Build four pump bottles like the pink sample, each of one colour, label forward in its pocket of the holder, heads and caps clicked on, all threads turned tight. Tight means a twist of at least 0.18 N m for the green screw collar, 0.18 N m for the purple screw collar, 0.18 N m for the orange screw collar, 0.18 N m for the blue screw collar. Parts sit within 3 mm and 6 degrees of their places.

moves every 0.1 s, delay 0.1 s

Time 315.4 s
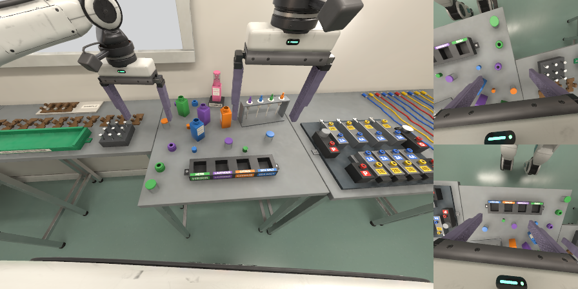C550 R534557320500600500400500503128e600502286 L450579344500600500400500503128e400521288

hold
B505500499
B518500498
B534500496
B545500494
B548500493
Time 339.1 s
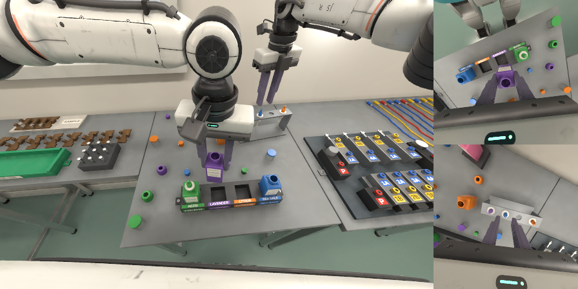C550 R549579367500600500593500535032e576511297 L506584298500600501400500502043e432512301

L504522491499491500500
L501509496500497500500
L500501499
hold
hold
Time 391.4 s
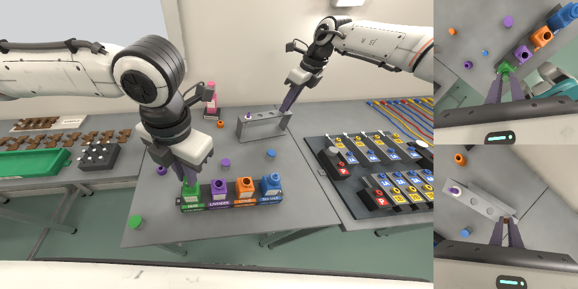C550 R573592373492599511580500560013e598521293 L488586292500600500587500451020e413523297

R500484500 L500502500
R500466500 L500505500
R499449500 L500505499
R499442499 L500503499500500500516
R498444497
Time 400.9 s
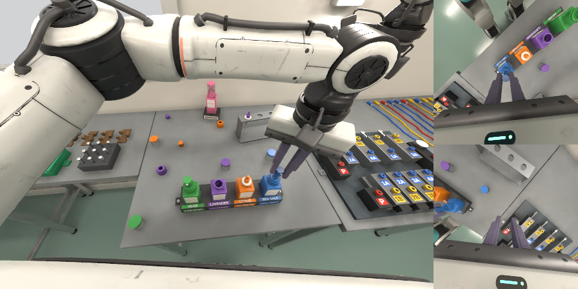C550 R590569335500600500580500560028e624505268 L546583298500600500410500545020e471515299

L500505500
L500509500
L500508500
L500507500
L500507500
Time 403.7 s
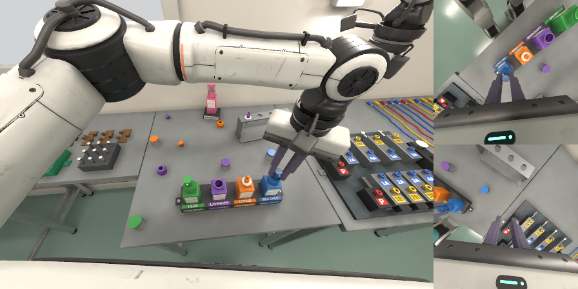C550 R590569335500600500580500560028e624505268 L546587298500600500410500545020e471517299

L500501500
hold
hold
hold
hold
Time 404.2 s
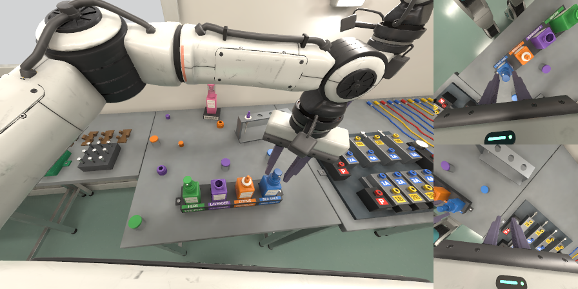C550 R590569335500600500580500560028e624505268 L546587298500600500410500545036e471517299

hold
R498500501500498500526
R488502507499488499500
R474504515498476498500 L499498500
R460507522498464497500 L497486500
R451508527498455496500 L493475499499500500518
R448509530499451495500e451500536 L480477495499500501500
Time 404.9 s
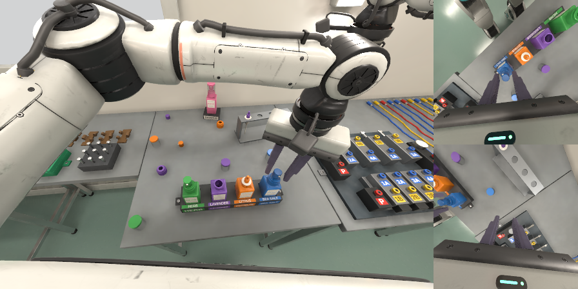C550 R576571342504600498548500588053e610506282 L545583298500600500410500545036e469514299

R447509531500450495500 L466485491498500502500
R447508530500451495500 L450492487496500502500e456494508
R447508530501451496500 L439498485495500502500e445497507
R448508531503450496500 L433500483495500503500
R448509530504450496500 L433500482495500503500
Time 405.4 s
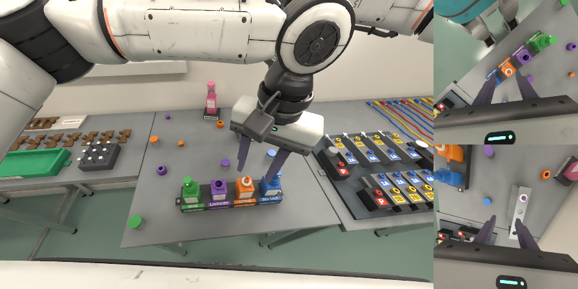C550 R547576359512599505458501591054e581510296 L521577292498600495410500544054e444512302

R448509530504450497500 L433500483494501503500
R449511530504451497500 L433501483494500504500
R454520528505456498500 L435508484495500504500e443508485
R460531524505462499500 L438517484495500503500e443512480
R468544520504469500500 L441527484495500503500
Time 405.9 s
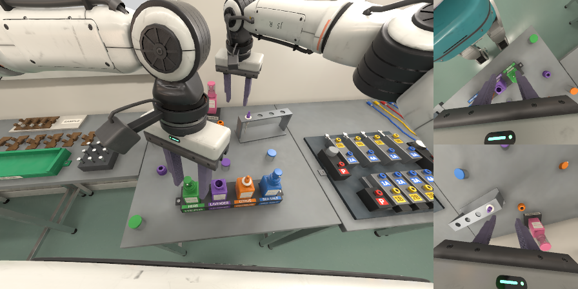C550 R518586375505598522402501518054e560520300 L482581281493599485410500545054e411517295

R475551517503476500500 L443535485495500503500
R483545513503483500500 L445537487495500503500
R489533508503488501500 L449535487496501503500
R495517504 L459528489497501503500
L470520492498500502500
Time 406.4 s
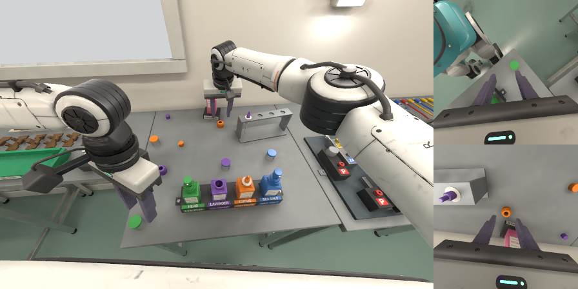C550 R509606380497597525401500489054e552534300 L456598274490597478411501545054e387530278

R501500502500500500500 L484511496
R501500501
hold
hold
R502504502506500500500 L499515501
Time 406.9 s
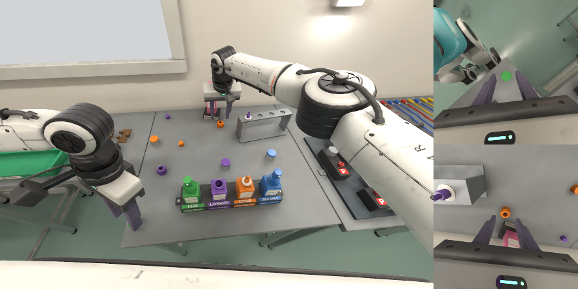C550 R509606380497597525401500488054e551534300 L450602273489597477411500545054e384531274

R502510503510500501500 L499529501
R502517501507500501500 L500531501
R500522500503500501500 L500526501e503507503
R499522499 L500515500e502502502
R500518500 Le500501500
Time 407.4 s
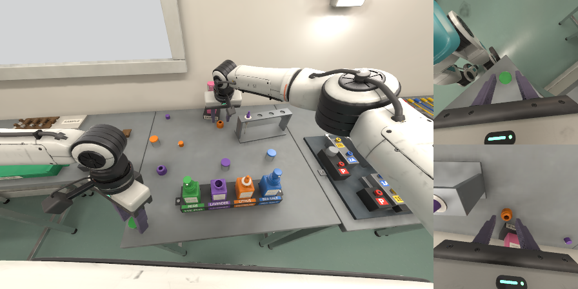C550 R509614381496593535401500488054e560536301 L450615273488597477411500545054e385536275

R500511500 L500500500
hold
L500500500
hold
R500500500500500500464 L500500500500500500464
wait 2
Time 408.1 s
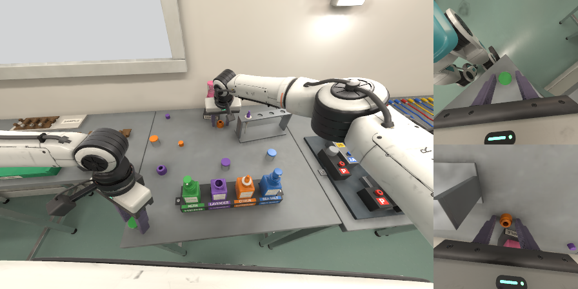C550 R509618381496593535401500488054e559537301 L450615273489597477411500545054e385536275

hold
hold
hold
L501498500
L503486501500501500500
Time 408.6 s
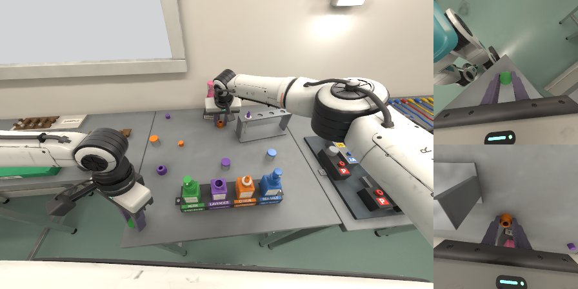C550 R509618381496593535401500488032e559537301 L450615273489597477411500545030e385536275

L507473503500503500500
L518462508499507500500
L528456513499511501500
R501500500 L533453516500513501500
L535453517500514500500
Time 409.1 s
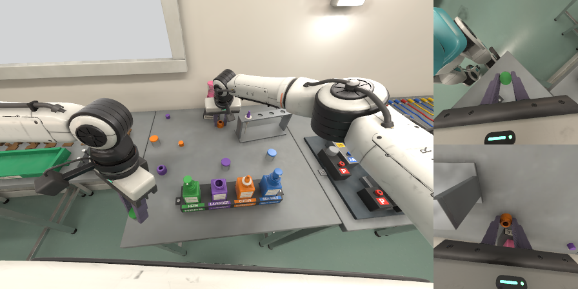C550 R509618381496593535401500488032e559537301 L461594278484597479418499558030e396526286

L536453517499514499500e541471524
L536456517499514500500e542466519
L537466518500515500500e542466514
L537479518500515500500e542477512
L532492516500513499500e536483508
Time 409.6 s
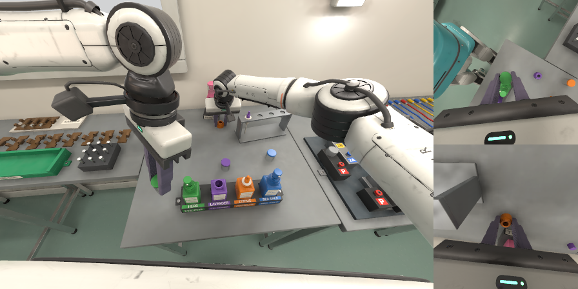C550 R509618381496593535401500488032e559538301 L478575287480596483435500576030e419511297

L525501513501510499500e527488505
L514503507501505499500e515494502
L505502502
hold
hold
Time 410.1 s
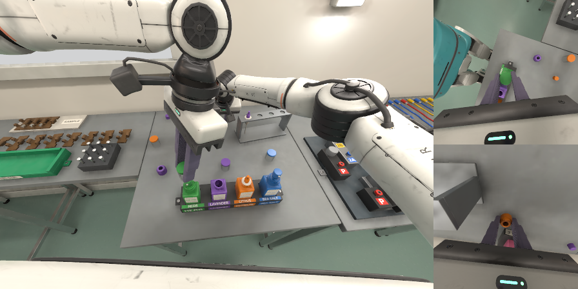C550 R509618381496593535401500488032e559537301 L487574292478597485445500583030e427508298

L499506500
L498513499
L499518499
L500519500
L500517500
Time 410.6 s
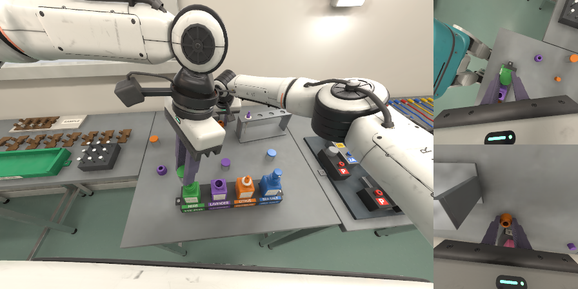C550 R509618381496593535401500488032e559537301 L487580292479597485445500583030e427512299

L500513500
L500510500
L500508500
L500507500
L500506500
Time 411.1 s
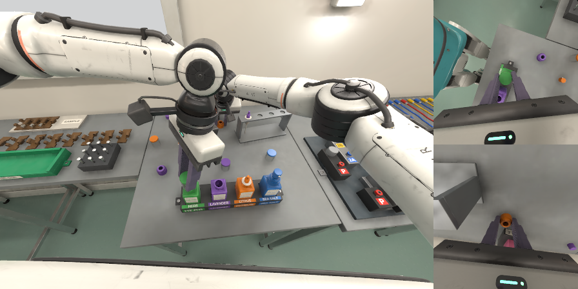C550 R509618381496593535401500488032e559537301 L487586292479597485445500583032e427515300

L500504500
hold
hold
L500507500
L500511500
L500514500
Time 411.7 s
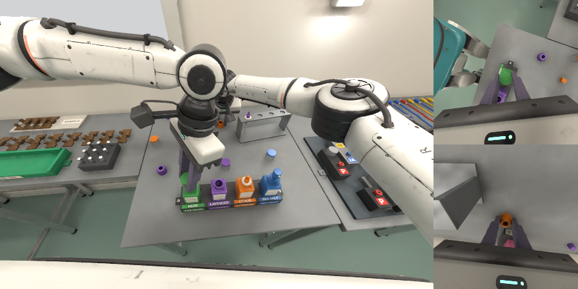C550 R509618381496593536401500488032e559537301 L487588292478597486445500583033e427515301

L499515500
L499516500
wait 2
L500509500
L500503500
L500498500
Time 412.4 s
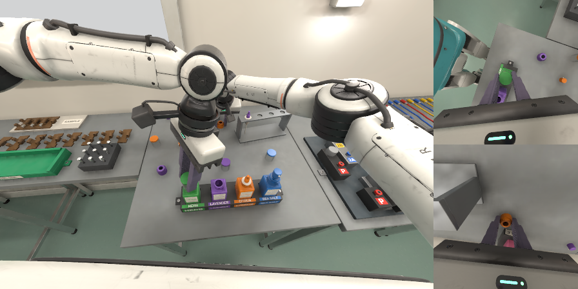C550 R509618381496593535401500488032e559537301 L487587292478597486445500583033e427515300

L500494500
L500494500
L500497500
hold
hold
R500484499 L500502500
